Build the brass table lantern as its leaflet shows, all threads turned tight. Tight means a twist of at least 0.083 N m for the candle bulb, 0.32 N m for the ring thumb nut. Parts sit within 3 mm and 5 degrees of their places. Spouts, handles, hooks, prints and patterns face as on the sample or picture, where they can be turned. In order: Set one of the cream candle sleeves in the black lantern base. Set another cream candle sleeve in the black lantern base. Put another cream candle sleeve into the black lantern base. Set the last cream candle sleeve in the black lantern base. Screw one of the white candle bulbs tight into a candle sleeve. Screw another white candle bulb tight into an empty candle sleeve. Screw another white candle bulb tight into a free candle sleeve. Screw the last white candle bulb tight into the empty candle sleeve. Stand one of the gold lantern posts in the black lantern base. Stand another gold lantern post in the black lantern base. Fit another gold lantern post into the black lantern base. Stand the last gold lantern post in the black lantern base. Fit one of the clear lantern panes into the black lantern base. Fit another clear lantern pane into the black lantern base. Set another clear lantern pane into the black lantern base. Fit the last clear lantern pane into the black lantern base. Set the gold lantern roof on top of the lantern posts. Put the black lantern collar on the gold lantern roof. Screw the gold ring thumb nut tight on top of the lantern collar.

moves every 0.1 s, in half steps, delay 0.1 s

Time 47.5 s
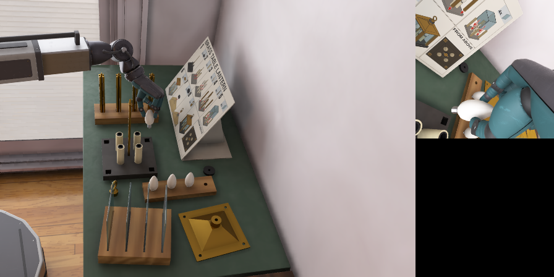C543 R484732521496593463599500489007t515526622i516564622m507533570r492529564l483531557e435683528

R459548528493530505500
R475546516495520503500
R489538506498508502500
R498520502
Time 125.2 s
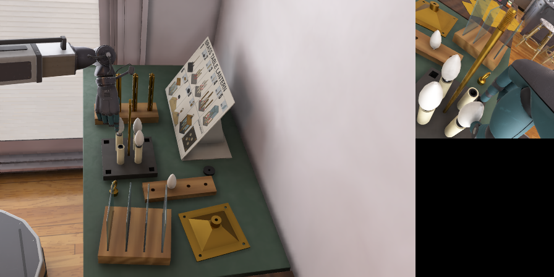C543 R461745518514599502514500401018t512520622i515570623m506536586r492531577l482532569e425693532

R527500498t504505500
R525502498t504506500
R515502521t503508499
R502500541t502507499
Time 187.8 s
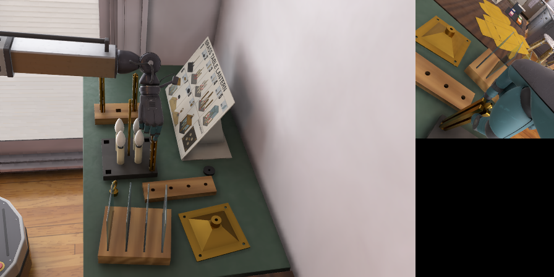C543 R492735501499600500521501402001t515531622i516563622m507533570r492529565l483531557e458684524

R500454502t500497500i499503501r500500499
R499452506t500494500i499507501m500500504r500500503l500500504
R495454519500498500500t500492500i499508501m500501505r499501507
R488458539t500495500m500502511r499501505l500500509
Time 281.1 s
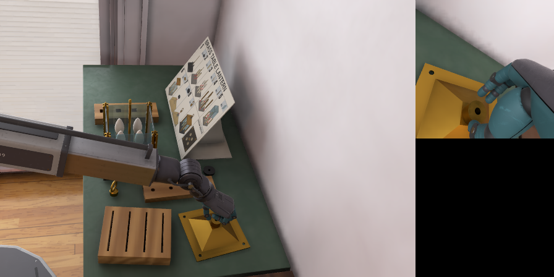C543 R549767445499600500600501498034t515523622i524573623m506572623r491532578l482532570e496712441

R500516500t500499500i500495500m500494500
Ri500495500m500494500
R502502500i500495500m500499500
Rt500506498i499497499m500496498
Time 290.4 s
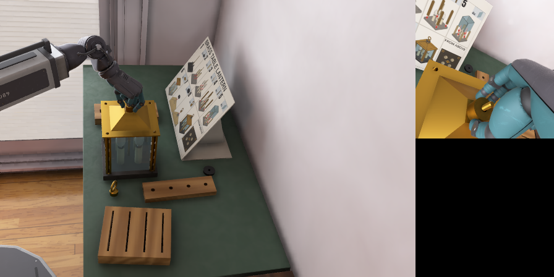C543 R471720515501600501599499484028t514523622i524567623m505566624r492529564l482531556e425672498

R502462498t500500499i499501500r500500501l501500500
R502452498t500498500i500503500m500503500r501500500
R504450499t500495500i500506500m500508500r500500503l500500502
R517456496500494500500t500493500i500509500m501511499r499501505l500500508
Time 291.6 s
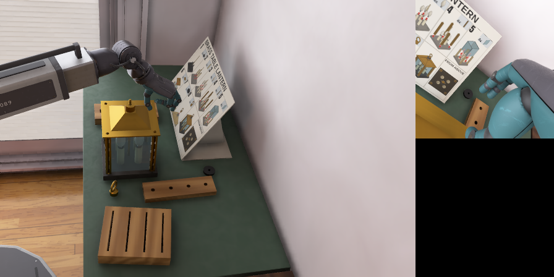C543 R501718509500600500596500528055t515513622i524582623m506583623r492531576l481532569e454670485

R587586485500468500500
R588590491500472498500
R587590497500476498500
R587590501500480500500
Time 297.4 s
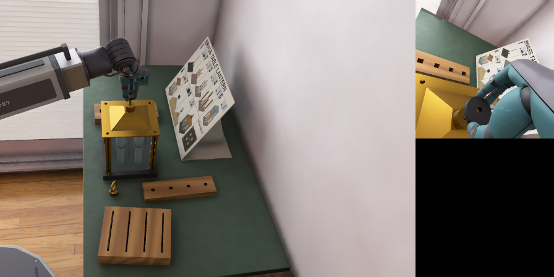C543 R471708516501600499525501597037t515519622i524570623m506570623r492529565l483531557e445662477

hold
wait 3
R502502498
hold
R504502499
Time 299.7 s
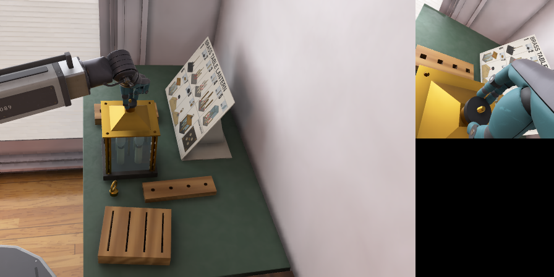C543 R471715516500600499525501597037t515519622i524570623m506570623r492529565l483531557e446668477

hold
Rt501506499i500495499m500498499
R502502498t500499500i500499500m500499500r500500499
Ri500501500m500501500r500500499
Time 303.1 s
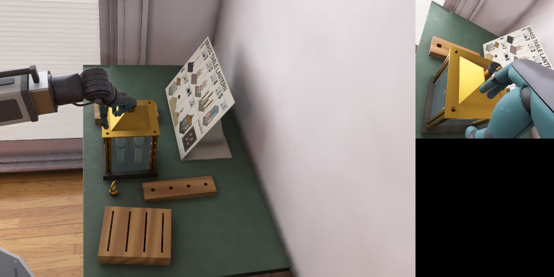C543 R460713489500600500530500595054t515513622i523582623m506582623r492532578l482532570e431666455

hold
hold
hold
R507516483t500502500i500501500m500498500
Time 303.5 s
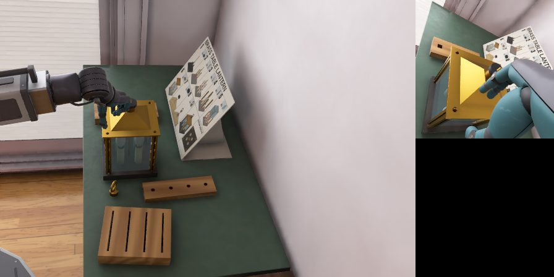C543 R460713489500600500530500595054t515513622i523582623m506582623r492532578l482532570e431666455

R514532464i500499500
R518552446500502500500m500498500
R522570435
R521580442
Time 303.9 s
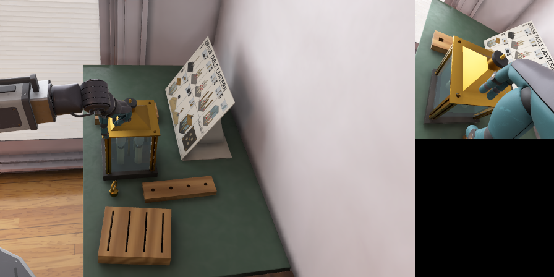C543 R462722480500600500531500595051t515515622i523582623m506580623r492532578l482532570e433675446

R516586458i500499500
R509596481
R502606500498502500500
R499608510498504500500
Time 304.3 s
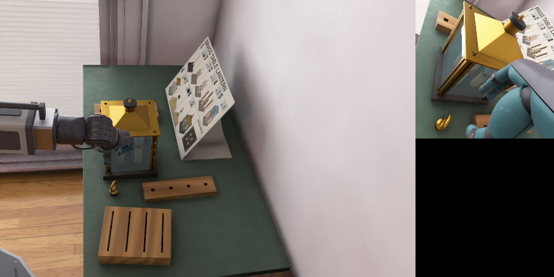C543 R465743473500600500531500595050t515515622i523581623m506580623r492532578l482532570e435693442

R498598512500504500500
R499574508t500501500i500503500m500499500
R502550502t500506499i500501500m500496499r500499498l501500499
R502524500t500500501m500500499r499500500l500500501
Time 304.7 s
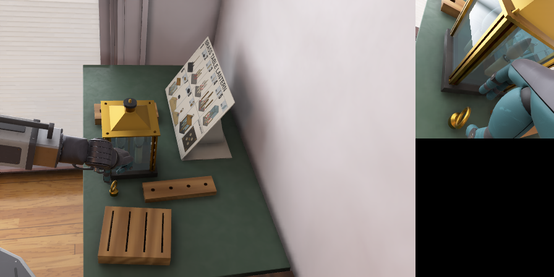C543 R464762475499600500533500594050t515516622i523582623m506580623r492531578l482532570e435707443

Rt500498500m500501500
Ri500499500
Rt500499500
R502504500t500501500m500499500r501500500
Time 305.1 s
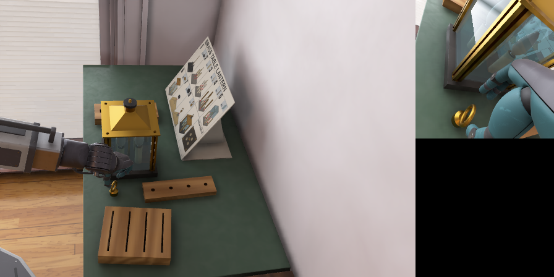C543 R464764475500600500533500594050t515515622i523581623m506580623r491532578l481532570e435707444

R500518500500502500500t500503500m500495500
R500534498t500504500
R500548498m500495500
R502556500i500504500m500495500
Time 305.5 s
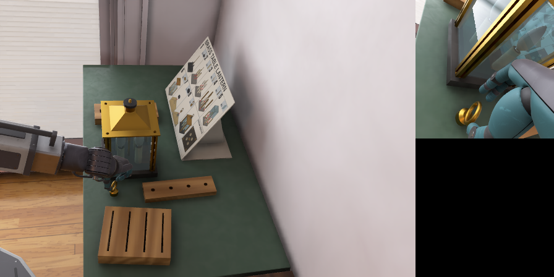C543 R464771474500600500534500594044t515519622i523581623m506575623r492532579l482532571e435713443

R502550500t500501500m500495500
R500538500t500502500i500504500m500495500
R500524500t500503500i500503500m500495500
R502512500t500504500i500503500m500495500
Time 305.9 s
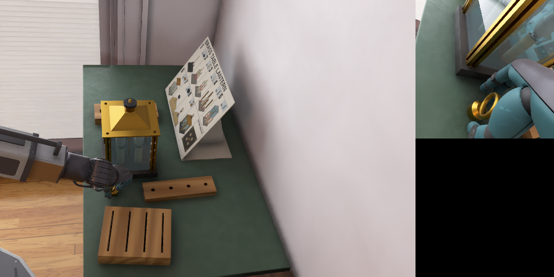C543 R464779475500600500534500594042t515520622i524586623m506568623r492532579l482532571e435720444

Rt500504500i500503499m500495500
Rt500504500i500503499m500495500
Rt500504500m500495500
Rt500504500m500501500
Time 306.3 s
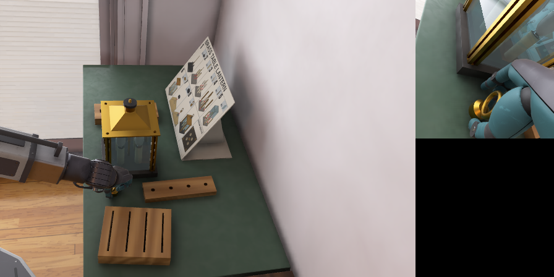C543 R464780475500600500534500594037t515525622i524590623m506564624r492532579l482532571e435721444

Rt500504500
Rt500502499i500499500m500496498r500500499
Rt500506498i500496501m500493498r500499496l501500497
Rt500504499i500498501m500495499l502499496
Rm500495499r500499496
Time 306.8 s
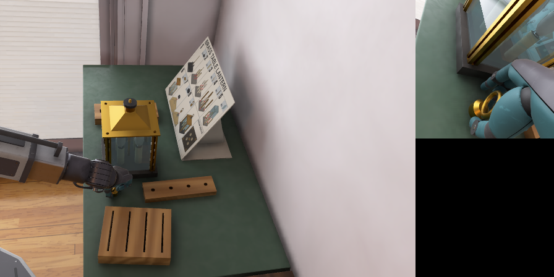C543 R464780475500600500534500594034t516526622i524587623m507563623r492531576l482531568e435721444

Rt500505499r500499496l501499496
Ri500499500r500499496
Rr500499496l501500497
Rt500506498r500499496
Rt500507498i500499500m499495498r500499496l501501498
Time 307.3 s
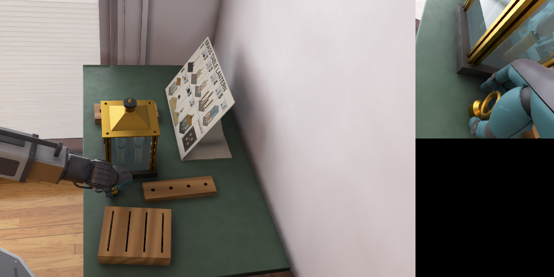C543 R464780475500600500534500594034t516526622i523587623m507563623r492530571l483530563e435721444

hold
R502498500t500508498i500498500m500493498r500500497l501500498
Rt500509498m500493498r500500496l501500498
R500498500t500509498l500500497
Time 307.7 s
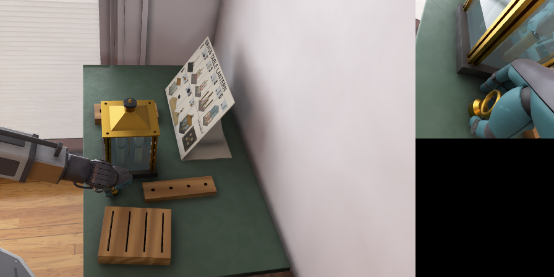C543 R464780475500600500534500594030t516528621i523585623m506562623r492529568l483531560e435720444

R500498500t500507498r499500496
hold
Rt499505499m500494498l501500501
hold
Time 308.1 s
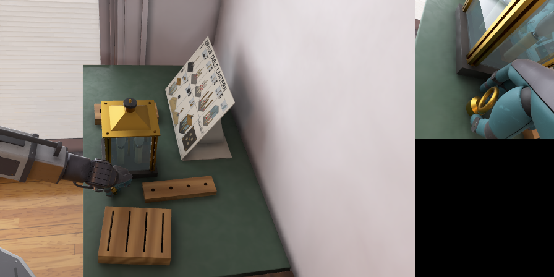C543 R464779474500600500534500594027t516530621i523584623m506561623r492529565l483531558e435720444

hold
hold
Rt500506498i500499500
hold
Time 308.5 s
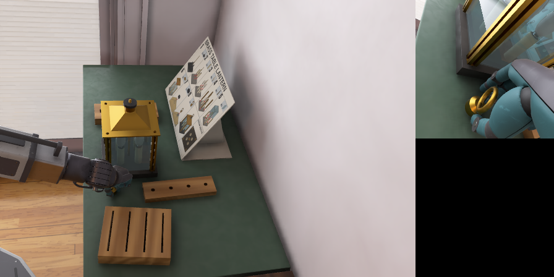C543 R464779475500600500534500594025t515531621i523584623m506558622r492529565l483531558e435720444

Ri500498500m500497499
Ri500499500m500498500
Rr500500499
Rt500497501i500499500m500505501r500501502l500500502
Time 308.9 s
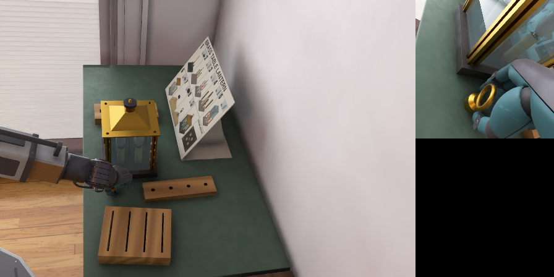C543 R464779475500600500534500594019t515535620i523583623m506555621r492529565l483531558e435720444

Rt500488502i500497500m500517502r500499505l500500508
Rt500482502m500522501r499502510l500500509
Rt500485501m500518500r499502506l500501509
Ri500499500r500502506
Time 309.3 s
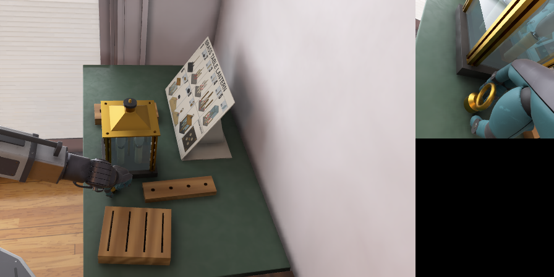C543 R464779475500600500534500594040t515522622i523580623m506573623r492530573l482531565e435720444

Rr500501503l500502504
Rr500500502l500501502
Rl500501502
hold
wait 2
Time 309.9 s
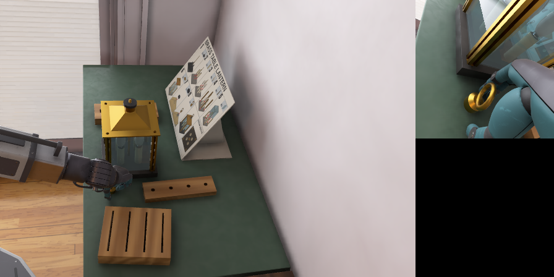C543 R464779475500600500534500594048t515516622i523580623m506579623r491531578l482532571e435720444

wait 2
R503500507
R502500512
R498502512500494500500
R493502507500486500500
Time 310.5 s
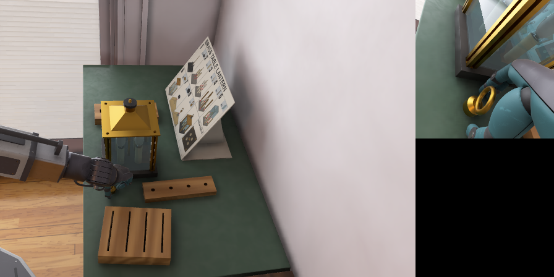C543 R464779476500600500532500595048t515516622i523580623m506579623r491531578l482532571e436720445

R490502502500484500500
R492500499500486500500
R496502499
R500502500500496500500
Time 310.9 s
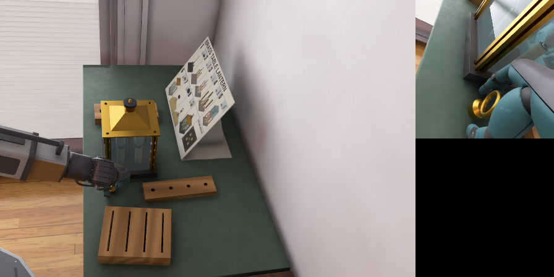C543 R462780477500600500523500597048t515516622i523580623m506579623r491531578l482532571e436720445

R500502500
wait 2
Rt500501500m500499500
Rt500504500i500497500m500495500
Rt500504500
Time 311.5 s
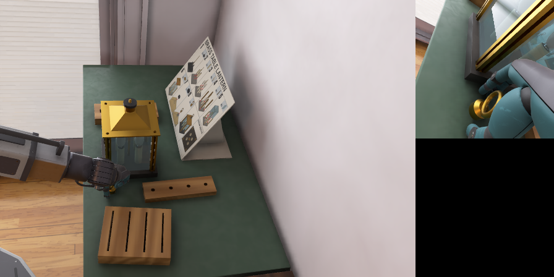C543 R462780477500600500522500597046t515517622i523579623m506578623r491531578l482532571e436721445

Ri500496500m500496500
Ri500494500m500496500
Rt500502500i500494500m500496500
Rt500503500i500493500m500496500
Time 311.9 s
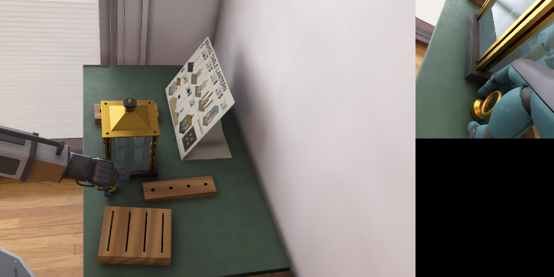C543 R462780477500600500522500597037t515520622i523572623m506572623r491531578l482532571e436721445

Rt500504500i500493500m500496500
Rt500504500i500493500m500496500
Rt500504500i500493499m500496500
Rt500504500i500498500m500496500
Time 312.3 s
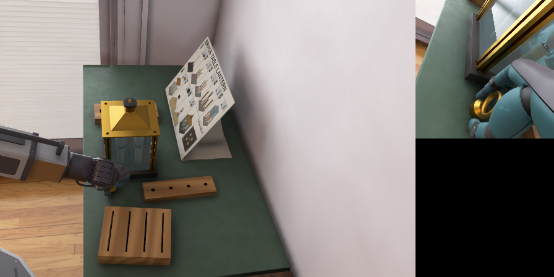C543 R462780477500600500522500597026t515525622i524565623m506567623r491531578l482532571e436721445

Rt500504500m500496500
Rt499500500m500496500
Rt500502500i500497500m500499500
Rt500507498i500495499m500498499r500500498l501500499
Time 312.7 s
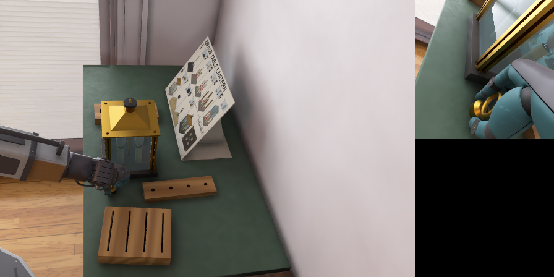C543 R462780477500600500522500597024t515525622i524565623m506564623r491531578l482532571e436721445

Rt501512497i499493499m500497498r500499496l501499496
Rt501514496i499493499m500495498l502499496
Rr500499496l502499496
Rt501511497r500499496l502500496
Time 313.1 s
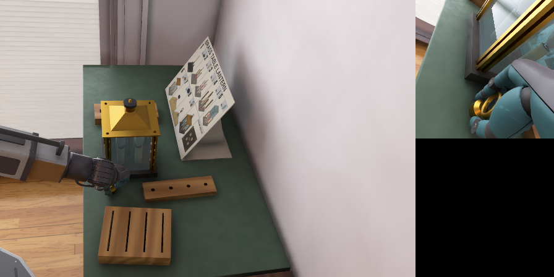C543 R462780477500600500522500597021t515527622i524563623m506563622r492530575l483531566e436721445

Rt501509498i499494499m500496499r500499496l501499496
Rr500499496l501499496
Rr500499496l501499496
Rr500499496
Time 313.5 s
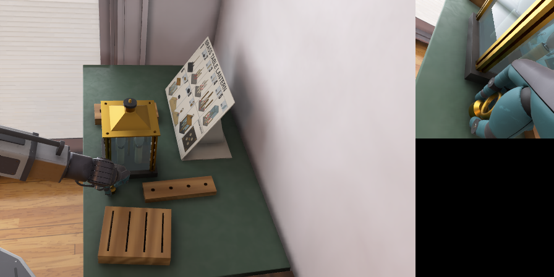C543 R462780477500600500522500597022t515527622i524563623m507563623r492529570l484530560e436721445

Ri499495499r500499496l500501498
hold
R502496498t501510497r500500497l500501499
R502478498500502502500
R504456499500506502500
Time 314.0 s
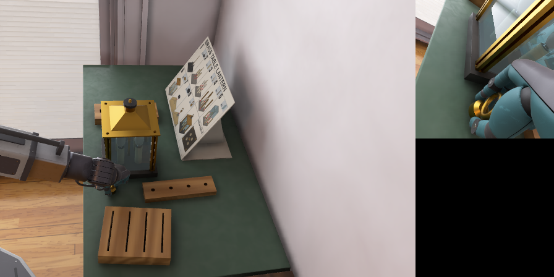C543 R462778477499600500523500597022t515527622i524563623m507563623r492528567l483531558e436719445

R514428500500516500500r500500497
R522406499500526500500
R529392498500536500500t501512497i499494499
R532386501500542500500t502513496i499493498m499495498
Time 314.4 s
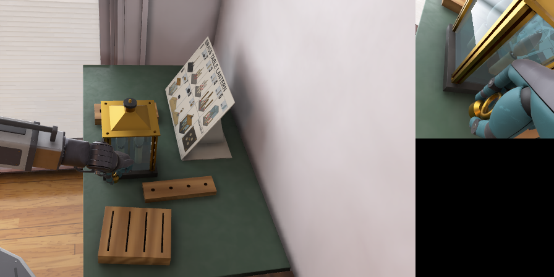C543 R466758476499600500541501591021t515527622i524563623m507563623r492528565l483531557e434703446

R529384510500546500500t502514496r500501498
R525386524500548500500
R518388539498550500500m500495498
R511392550498552500500
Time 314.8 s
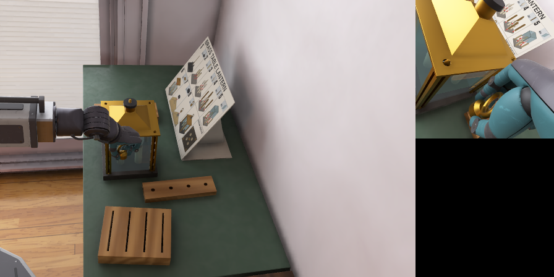C543 R471733481499600499571502570021t516528622i524563623m506563623r492529565l483531557e431682453

R505400561500552498500
R502404571500552498500
R501412577500550500500
R500422579500548500500
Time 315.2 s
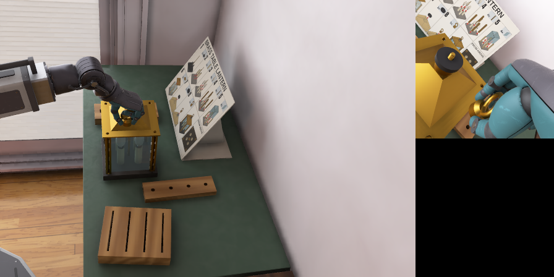C543 R472711496499600498593502538021t516528622i524563623m506563623r492529565l483531557e426664473

R501446575500538500500
R502472565502526500500
R502498555502516500500
R501514545500510500500t500513497
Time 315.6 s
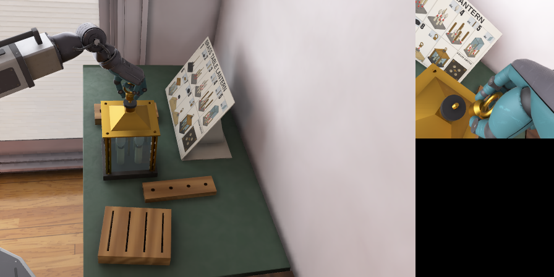C543 R472704511499600498599501516021t516528622i524563623m506563623r492529565l483531557e425658490

R502524527
R503528509
R502518500
hold
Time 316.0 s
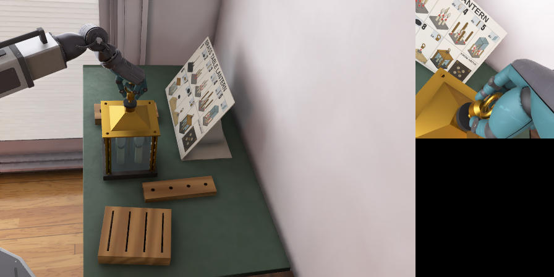C543 R472709515499600498599501514021t516528622i524563623m506563623r492529565l483531557e425662494

hold
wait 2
R501500496
hold
R500502498
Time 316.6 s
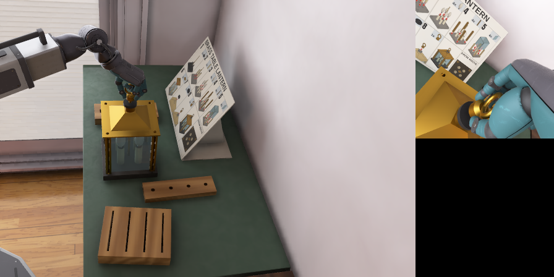C543 R472709515499600498599501514021t516528622i524563623m506563623r492529565l483531557e425663494

R500502498
hold
R503502496
R503504496
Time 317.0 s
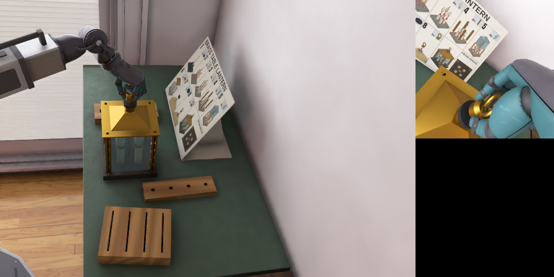C543 R471710515499600498599501514021t516528622i524563623m506563623r492529565l483531557e425663493

R502504498
R502504498
R502506498
R502506498
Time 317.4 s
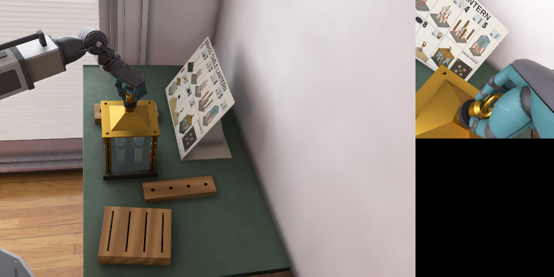C543 R471711515499600498599501514021t516528622i524563623m506563623r492529565l483531557e425664493

hold
hold
R503502496500510500500
R503504496500522500500
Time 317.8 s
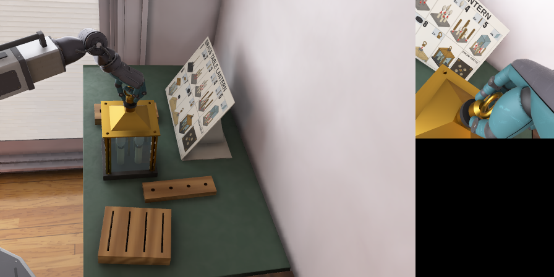C543 R471712515499600498599501511021t516527622i524563623m506563622r492529565l483531557e425664494

R503504496498542500500
R503504496498560500500
R503504496500572502500t500513495
R503504496500580502500
